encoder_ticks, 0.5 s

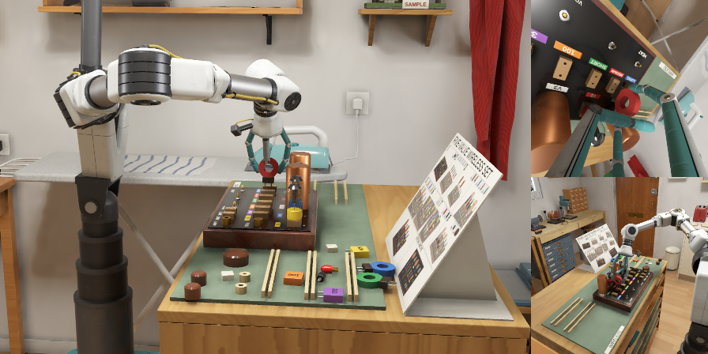R joints 119 54 -117 110 -55 57 132, 471 -55 129, -2 52 -85, 0 85 52, 61, tips 0 53 154, 27 11 206, -26 11 205. Torso joints 311. Base. Camera 619 -1799 527, -9 97 -23, 100 9 1
3399,2665,720,3297,1424,2697,3549,61,0,53,154,27,11,206,-26,11,205,311,0,0,2048

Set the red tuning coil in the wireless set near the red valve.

3390,2666,721,3298,1419,2690,3534,46,0,54,154,7,8,202,-7,7,201,311,0,0,2048
